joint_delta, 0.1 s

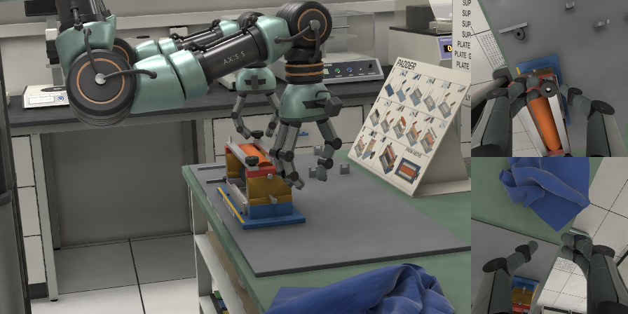R joints 2 23 107 24 -108 166, 421 -339 1016, 0 0 -100, -93 -36 0, 36, tips 0 -27 145, 12 26 147, -12 26 147. L joints 10 -1 94 -1 -104 163, 472 228 975, 0 -1 -100, 96 -29 0, 32, tips 0 25 145, 12 -24 147, -12 -24 146. Torso joints 924. Base. Camera 84 -1488 1332, 19 96 -23, 98 -20 -5

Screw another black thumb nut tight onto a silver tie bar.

Rt500501500i500500500m500500500 L502497495492500520501t500500500i500500500m500500500 B500500500
